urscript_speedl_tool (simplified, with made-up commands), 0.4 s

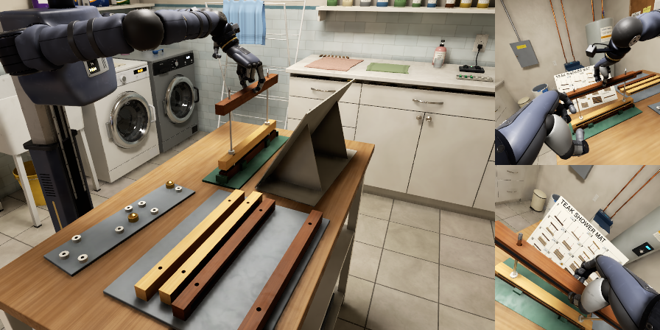R 6 297 1122, 2 100 1, 91 -1 -41, 22, tips 16 30 124, 23 67 125, 5 67 125, -10 41 58, -21 38 54. L -89 247 1365, -3 85 -52, -84 26 47, 19, tips 17 -23 106, 17 -71 107, 6 -44 74, -10 -41 66, -21 -39 59. Base. Camera 550, -1 46 89, 100 1 0

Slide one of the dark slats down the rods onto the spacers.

right: speedl(in_tool([-0.004, -0.001, 0.159, 0.00, 0.00, 0.00]), a=5)
right: rq_move(237)
right: set_thumb([0.000, 0.000, 0.000])
right: set_index([0.000, 0.000, 0.000])
right: set_middle([0.000, 0.000, 0.000])
right: set_ring([0.000, 0.000, 0.000])
right: set_little([0.000, 0.000, 0.000])
left: speedl(in_tool([0.000, 0.000, 0.000, 0.00, 0.00, 0.00]), a=5)
left: rq_move(204)
left: set_thumb([0.000, 0.000, 0.000])
left: set_index([0.000, 0.000, 0.000])
left: set_middle([0.000, 0.000, 0.000])
left: set_ring([0.000, 0.000, 0.000])
left: set_little([0.000, 0.000, 0.000])
set_base([0.000, 0.000, 0.000])
